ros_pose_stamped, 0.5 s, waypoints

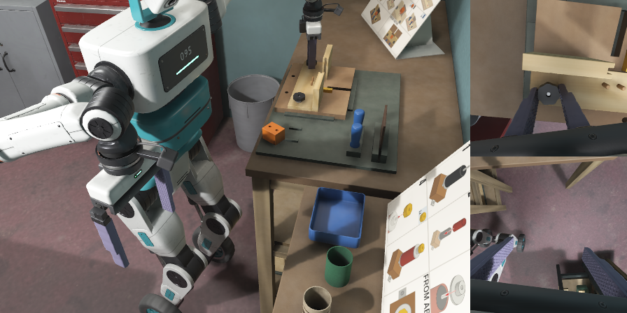R 346 -448 1101, 0 0 -100, 0 -100 0, 128. L 273 558 911, 1 1 -100, 44 -90 0, 38. Base. Camera 775 -795 1707, -41 64 -65, 87 48 -7
right_pose: {position: {x: 0.3460, y: -0.4480, z: 1.1009}, orientation: {x: -1.000, y: 0.000, z: 0.000, w: 0.000}}
right_gripper: {position: 0.1280}
left_pose: {position: {x: 0.2733, y: 0.5578, z: 0.9112}, orientation: {x: -0.974, y: -0.226, z: -0.003, w: 0.002}}
left_gripper: {position: 0.0377}
base: {forward: 0.0000, left: 0.0000, turn_left: 0.000}

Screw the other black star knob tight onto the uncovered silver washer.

right_pose: {position: {x: 0.3462, y: -0.4482, z: 1.1008}, orientation: {x: -1.000, y: 0.000, z: 0.001, w: 0.000}}
left_pose: {position: {x: 0.2738, y: 0.5566, z: 0.9106}, orientation: {x: -0.852, y: -0.523, z: -0.003, w: 0.003}}
left_gripper: {position: 0.0530}
base: {forward: -0.0002, left: -0.0001, turn_left: 0.000}
